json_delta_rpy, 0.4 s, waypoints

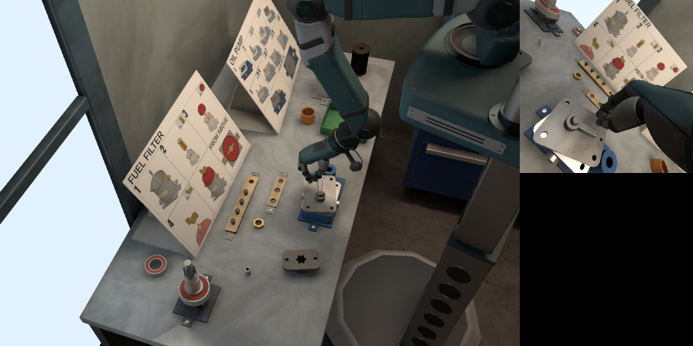R 334 133 103, -1 0 -100, 92 39 -1, 0, tips 15 40 125, 24 52 126, 7 51 125. Camera -69 938 1207, 37 -52 -77, -83 -56 -2

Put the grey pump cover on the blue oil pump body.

{"arm": {"position": {"x": -3.9, "y": -3.1, "z": -18.2}, "thumb": {"thumb_x": 0.0, "thumb_y": 4.0, "thumb_z": -1.0}, "index": {"index_x": -0.2, "index_y": -1.1, "index_z": -0.2}, "middle": {"middle_x": -1.0, "middle_y": -3.0, "middle_z": -1.0}}}
